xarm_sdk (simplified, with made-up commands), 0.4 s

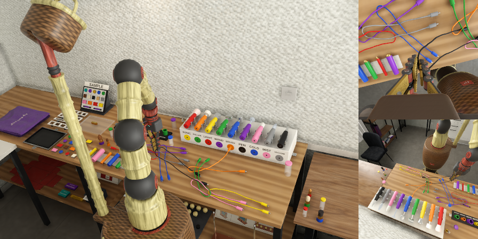R 454 216 171, -1 -1 -100, -22 -98 1, 3. Base. Camera -702 -671 1319, 70 44 -57, 46 -88 -11
arm.set_servo_cartesian([454.2, 215.7, 170.6, 179.4, 0.3, -12.4])
arm.set_gripper_position(20)
base.move(0.0, 0.0, 0.0)

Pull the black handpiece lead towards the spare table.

arm.set_servo_cartesian([458.2, 194.5, 263.9, 179.8, 0.5, 3.4])
arm.set_gripper_position(0)
base.move(0.1, 0.0, 0.0)
